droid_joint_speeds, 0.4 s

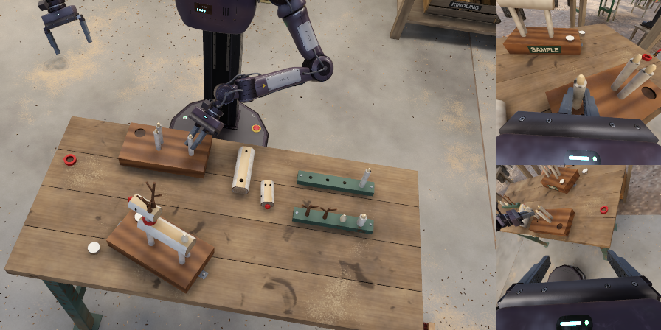R joints 67 134 -72 122 -46 43 -94, 318 -456 261, 52 44 -73, 32 -89 -31, 110. L joints 30 37 -58 112 -11 -46 -124, 543 -2 102, 73 -42 -54, -50 -86 0, 17. Torso joints 740. Base. Camera 1550 259 1547, -55 -3 -83, -15 99 6

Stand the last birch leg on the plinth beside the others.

[0.00, 0.01, 0.00, 0.00, 0.00, 0.00, 0.00, 0.00, 0.00, 0.00, 0.00, 0.01, 0.00, 0.00, 0.00, 0.68, 0.000, 0.000, 0.000, 0.000]
